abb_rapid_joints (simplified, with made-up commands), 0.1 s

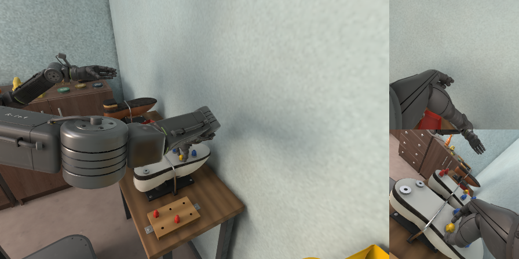R joints 84 52 -99 70 129 -64 -79, 558 -273 135, 0 0 -100, 10 99 0, 14, tips 13 21 104, 13 58 105, 6 36 62, -8 33 55, -18 33 50. L joints -4 38 4 134 38 -37 96, 497 202 301, 51 -85 -9, -86 -52 2, 81, tips 13 10 103, 18 -89 104, 3 -89 105, -11 -90 102, -24 -88 86. Torso joints 751. Base. Camera 238 -736 592, 53 66 -53, 79 -61 3
T_ROB_R: MoveAbsJ [83.7,51.8,-98.7,70.1,128.8,-64.2,-79.2], v10, fine, tool0;
T_ROB_R: g_MoveTo 13.9;
T_ROB_R: Set_thumb [12.7,20.7,104.2];
T_ROB_R: Set_index [12.8,57.9,105.0];
T_ROB_R: Set_middle [5.6,36.5,62.3];
T_ROB_R: Set_ring [-8.3,33.4,55.3];
T_ROB_R: Set_little [-17.7,32.8,50.0];
T_ROB_L: MoveAbsJ [-4.1,38.4,4.4,134.4,37.9,-37.2,95.8], v10, fine, tool0;
T_ROB_L: g_MoveTo 80.6;
T_ROB_L: Set_thumb [12.6,10.3,103.3];
T_ROB_L: Set_index [17.8,-89.0,104.3];
T_ROB_L: Set_middle [3.3,-89.5,105.3];
T_ROB_L: Set_ring [-10.6,-90.1,102.1];
T_ROB_L: Set_little [-23.6,-87.9,85.7];
Set_torso [751.3];
Set_base [0.0,0.0,0.0];

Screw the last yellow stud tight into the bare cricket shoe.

T_ROB_R: MoveAbsJ [83.5,51.2,-98.4,69.1,129.0,-65.5,-81.0], v40, fine, tool0;
T_ROB_R: g_MoveTo 12.4;
T_ROB_R: Set_thumb [12.7,22.7,104.2];
T_ROB_R: Set_index [12.6,57.6,105.0];
T_ROB_R: Set_middle [5.6,36.3,62.0];
T_ROB_R: Set_little [-17.5,32.9,50.1];
Set_base [0.1,0.0,0.0];
